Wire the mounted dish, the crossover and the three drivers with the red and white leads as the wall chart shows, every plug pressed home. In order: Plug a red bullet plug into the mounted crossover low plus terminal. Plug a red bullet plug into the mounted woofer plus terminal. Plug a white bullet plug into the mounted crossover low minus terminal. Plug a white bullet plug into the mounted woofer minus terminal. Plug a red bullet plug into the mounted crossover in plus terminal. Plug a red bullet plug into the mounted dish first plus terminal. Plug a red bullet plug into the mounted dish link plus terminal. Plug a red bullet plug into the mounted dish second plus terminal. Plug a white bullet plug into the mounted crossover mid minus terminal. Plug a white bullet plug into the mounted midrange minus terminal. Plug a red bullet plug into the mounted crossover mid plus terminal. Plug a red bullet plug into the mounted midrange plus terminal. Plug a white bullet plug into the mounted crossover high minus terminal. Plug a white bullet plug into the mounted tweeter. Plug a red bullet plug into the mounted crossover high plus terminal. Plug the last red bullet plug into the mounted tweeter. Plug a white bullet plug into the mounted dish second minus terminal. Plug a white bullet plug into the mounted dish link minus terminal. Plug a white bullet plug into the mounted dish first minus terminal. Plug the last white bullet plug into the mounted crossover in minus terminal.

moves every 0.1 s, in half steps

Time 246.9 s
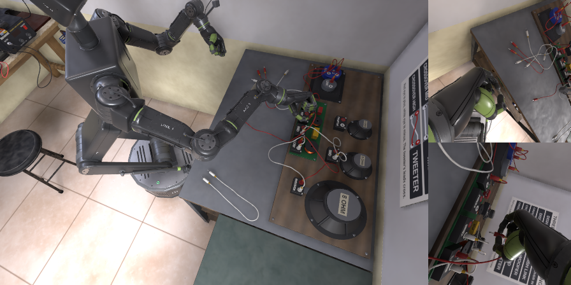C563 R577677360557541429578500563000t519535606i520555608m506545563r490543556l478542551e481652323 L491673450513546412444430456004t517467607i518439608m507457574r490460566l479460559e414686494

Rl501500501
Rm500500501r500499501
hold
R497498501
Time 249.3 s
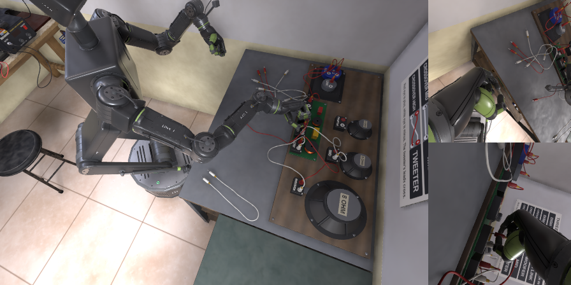C563 R577691361559539429578496563000t518535606i519555608m506545563r490543556l478542551e479659324 L491673450513545412444430456004t517467607i518439608m507457574r490460566l479460559e414686493

R500506500t502517490i503484490
R497510501t502518489
R495514502t503518489i503483489
R497516501
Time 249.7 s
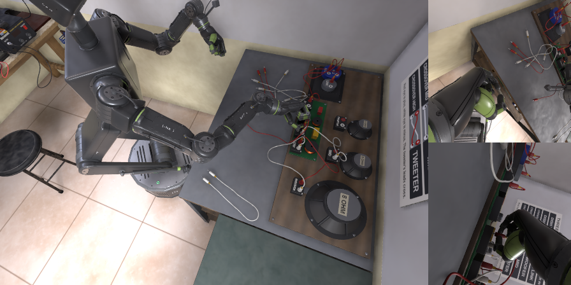C563 R577692361559539429578496563000t518536606i519556608m506545563r490543556l478542551e478660325 L491673450513545412444430456004t517467607i518439608m507457574r490460566l479460559e414686493

R497518501
R498522499
R499524497
R496524499
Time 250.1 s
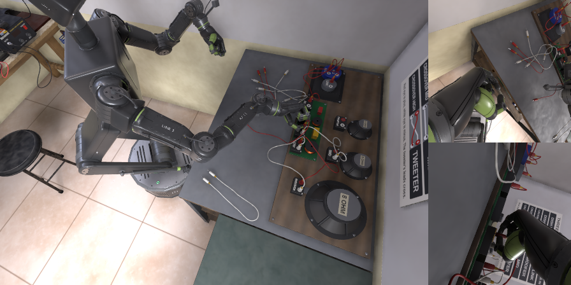C563 R577694360559539429578496563000t517536606i519556608m506545563r490543556l478542551e478660325 L491673450513545412444430456004t517467607i518439608m507457574r490460566l479460559e414686493

R495520502
R496520505
R498522506
R499524504t504517490
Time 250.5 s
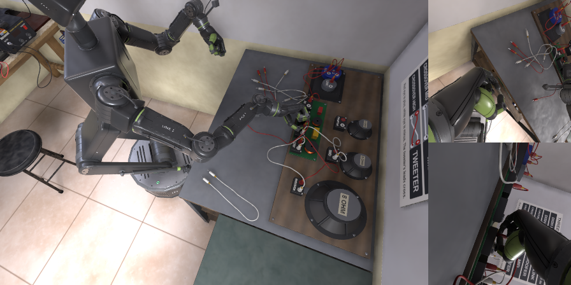C563 R577695360559538429578495563000t516536605i519556608m506545563r490543556l478542551e478661326 L491673450513545412443430456004t517467607i518439608m507457574r490460566l479460559e414686493

R499524502
R499524502
hold
hold
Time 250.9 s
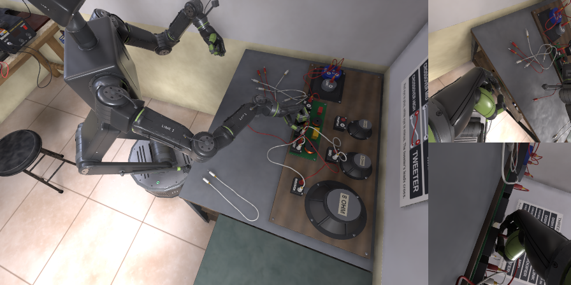C563 R577695360559538429578495563000t514537605i519556609m506545563r490543556l478542551e478661326 L491673450513545412443430456004t517467607i518439608m507457574r490460566l479460559e414686493

R497508501t504513493i502486491e503494499
R497498501t502504498i501495497
R497496501t500499500i500501500
R495496502t499497500i499503500
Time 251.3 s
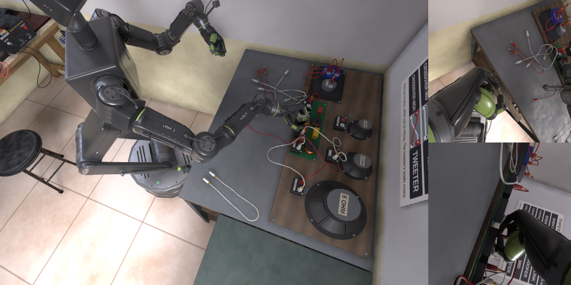C563 R577695361559539429578496563000t514535605i519557609m506545563r490543556l478542551e479660325 L491674450513545412444430456004t517467607i518439608m507457574r490460566l479460559e414686493

R487486510t499496501i499504500
R481472520
R479458524t501500500i499503500m500499503r500499502l500499502
R479452520504502501500t503501500m500499507r500498504l500499503
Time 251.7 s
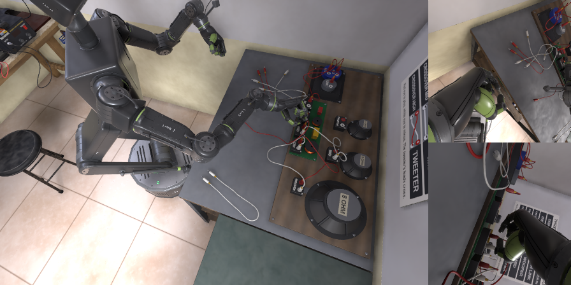C563 R573689365559539430578496563005t514533606i518561609m506544565r490542557l478541552e479659325 L491673450513546412444430456004t517467607i518439608m507457574r490460566l479460559e414686494

R467448513519506512500t503501500i500501499m500498507r500498507l501497504
R449446508535508525500t502496500i499504499m500500506l501499505
R425446509545506533500t501496500m500500504
R402450512548504537500t501497500r500500502l500500503e487472452
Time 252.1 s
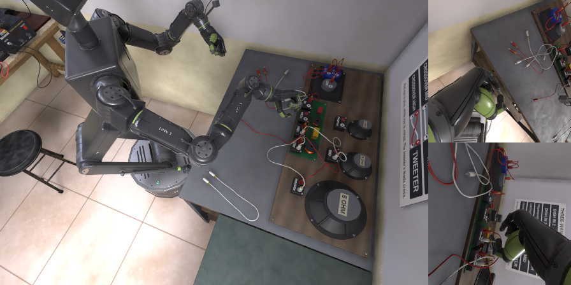C563 R560680367547566441581495558010t517529606i518565608m506543573r490541564l479539557e478654319 L491673450513545412444430456004t517467607i518439608m507457574r490460566l479460559e414686494

R387460513548502537500i500501500m500500502r500500502e481476447
R381468512546500536500l500500502
R379480511548498537500r500499501
R383488511548496537500
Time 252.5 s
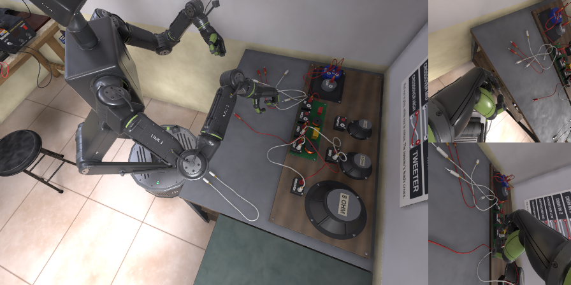C563 R535675371526591469582496558010t517529606i518565608m506543574r490540566l478539559e472651307 L491673450513545412444430456004t517467607i518439608m507457574r490460566l479460559e414686494

R395498509549496539500
R410508509549494539500
R431522506549492539500
R451534504549492539500
